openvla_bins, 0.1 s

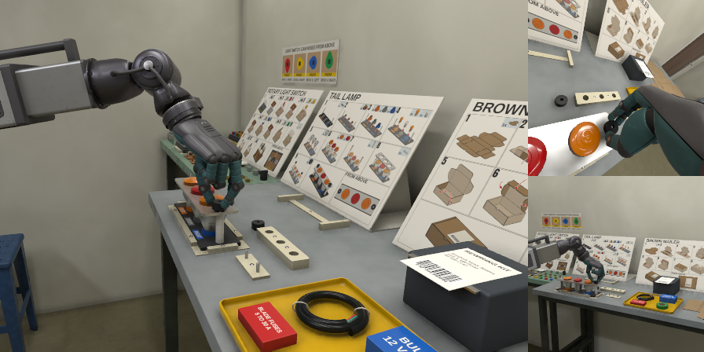R -76 37 673, -3 97 24, 90 13 -42, 18, tips 14 31 121, 24 63 123, 7 64 123, -8 28 67, -16 31 58. Base. Camera 282, 3 -97 -23

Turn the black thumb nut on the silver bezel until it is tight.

128 128 128 127 166 137 7 128 128 128 128 128 128 128 128 128 128 128 128 128 128 128 128 128 128
